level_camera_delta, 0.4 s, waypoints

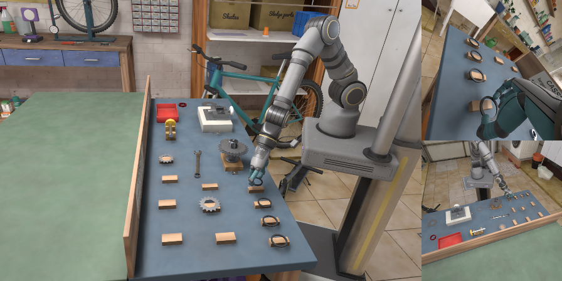R 176 547 730, 0 100 0, -60 0 -80, 22, tips 13 16 91, 14 64 92, 6 37 55. Base. Camera 1377, 3 48 87, 100 -6 0

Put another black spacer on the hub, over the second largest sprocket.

R471432561500500499485t501509498i502491497m500501498 B500500500
